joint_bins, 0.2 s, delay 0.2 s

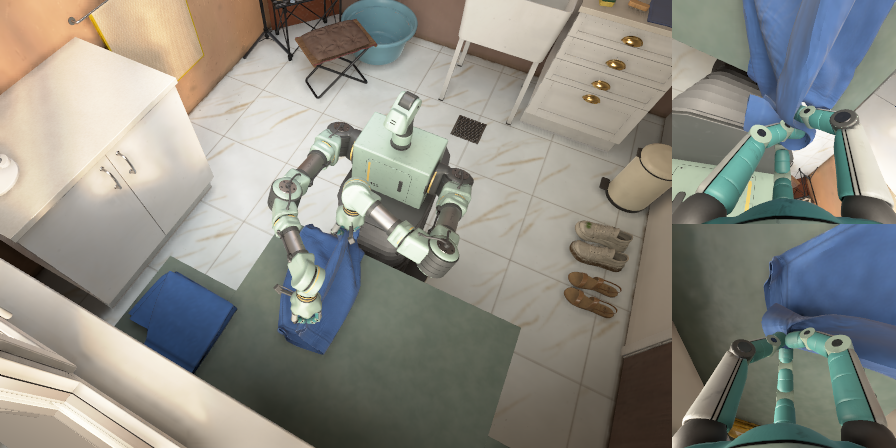R joints 107 5 -100 56 -112 103 43, 642 -21 928, 19 0 -98, -90 41 -18, 2, tips 0 -4 146, 9 5 140, -9 8 148. L joints 110 11 -78 115 -102 108 41, 329 -40 974, 0 -11 -99, 85 -53 6, 17, tips 0 16 143, -18 9 134, -10 -9 141. Torso joints 216. Base. Camera 931 237 2183, -44 -23 -87, -47 88 0

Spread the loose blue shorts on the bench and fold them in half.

129 124 128 124 129 129 127 53 128 128 128 128 128 128 128 128 128 131 134 130 129 132 131 123 32 128 128 128 128 128 128 128 128 128 128 128 128 128
